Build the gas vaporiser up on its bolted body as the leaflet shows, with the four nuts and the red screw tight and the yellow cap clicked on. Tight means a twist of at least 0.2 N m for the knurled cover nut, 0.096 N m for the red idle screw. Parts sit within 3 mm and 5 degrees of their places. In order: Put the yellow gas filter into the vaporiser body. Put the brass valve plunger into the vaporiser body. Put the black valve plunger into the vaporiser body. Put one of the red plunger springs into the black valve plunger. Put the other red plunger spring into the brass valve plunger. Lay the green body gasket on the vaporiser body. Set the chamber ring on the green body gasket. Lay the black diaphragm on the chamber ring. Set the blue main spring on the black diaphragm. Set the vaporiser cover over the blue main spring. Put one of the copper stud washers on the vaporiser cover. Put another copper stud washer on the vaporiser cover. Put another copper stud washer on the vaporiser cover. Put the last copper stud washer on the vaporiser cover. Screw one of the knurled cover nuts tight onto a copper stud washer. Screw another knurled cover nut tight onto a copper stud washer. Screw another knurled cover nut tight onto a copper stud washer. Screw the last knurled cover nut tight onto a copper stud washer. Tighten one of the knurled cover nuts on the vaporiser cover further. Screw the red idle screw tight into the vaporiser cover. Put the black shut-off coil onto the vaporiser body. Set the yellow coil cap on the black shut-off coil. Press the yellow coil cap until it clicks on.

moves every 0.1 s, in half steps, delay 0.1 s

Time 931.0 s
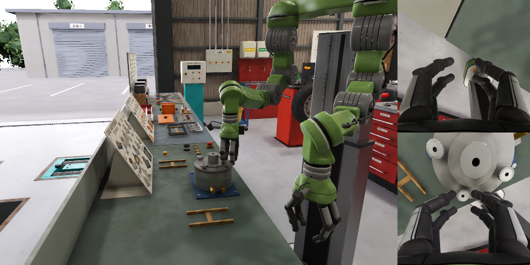C516 R531597491500600500520500598027t519478647i518522646m482522647r482478647e581543550 L570606394500600500435500576037t519527646i518474647m482474647r482527646e620541453

R505504513500426500500
R503508505
R500508502
R500508502
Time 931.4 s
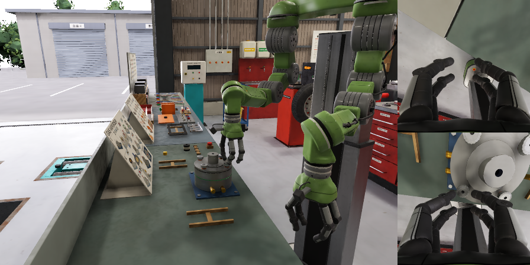C516 R533598494500600500467500594027t519478647i518522646m482522647r482478647e582541552 L571606394500600500435500576037t519527646i518474647m482474647r482527646e620541453

R500504502
hold
hold
Rt500505500i500496500m500495500r500505500
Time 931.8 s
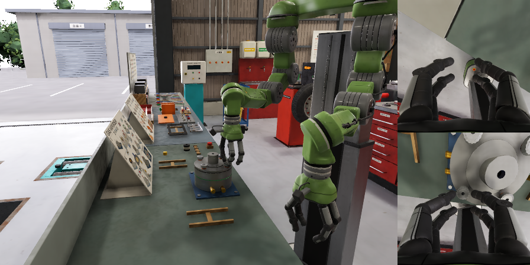C516 R532599493500600500467500594027t519478647i518522646m482522647r482478647e582542552 L570606394500600500435500576037t519527646i518474647m482474647r482527646e620541453

hold
Rt500502500i500496500m500495500r500505500
Rt500499500i500496501m500494500r500505500
Ri500499501m500495500r500505500
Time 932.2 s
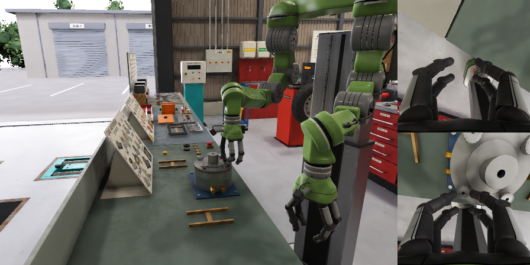C516 R532599493500600500467500595021t519481647i518518646m482517647r482483647e582542552 L571606394500600500435500576037t519527646i518474647m482474647r482527646e620541453

Ri500501500m500494500r500505500
Rm500494500r500505500
Rm500494500r500505500
Rm500494500r500506500
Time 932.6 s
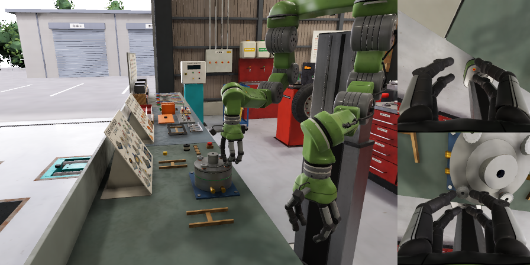C516 R532599494500600500467500595023t519479647i518518647m482511647r482488647e582542553 L570606394500600500435500576037t519527646i518474647m482474647r482527646e620541453

Rm500495500r500506500
Rt500507498i500491497m500491496r500508496
Rt500520492i500473488m500475485r500524485
Rt500529485i500462477m500464472r500536473
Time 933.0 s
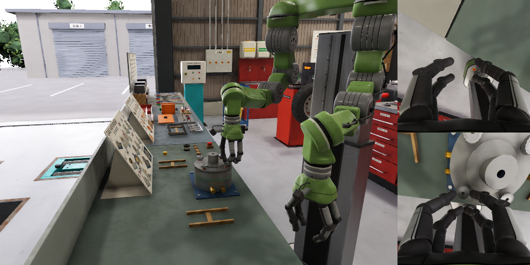C516 R532599493500600500467500595021t519480647i518518646m482506647r482493647e582542553 L570606394500600500435500576037t519527646i518474647m482474647r482527646e620541453

Rt500522489i500471484m500470479r500529480
Rr500529481
Ri500471484m500470479r500530480
Rt500519490i500470483m500469478r500531479
Ri500469482m500468477r500532478
Rt499520489i500468481m500467476r500533477
R502504502t499521488i500467480m500466475r500534476
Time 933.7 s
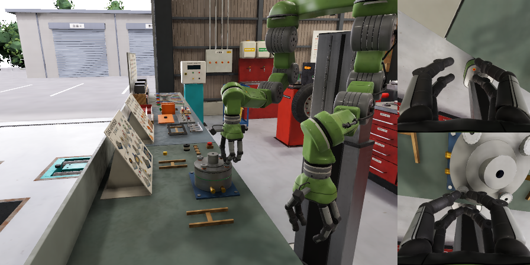C516 R532599494500600500467500595009t519487644i518513645m482504645r482495645e582542553 L570606394500600500435500576037t519527646i518474647m482474647r482527646e620541453

R502508502500502500500t499522488i500466479m500465474r500535475e500496498
R502512502500506500500t500523487i500465478m500464473r500535474
R502514502500508498500i500464477m500463472r500536473
R504516497500530498500t500524486i500463476m500463471r500537472
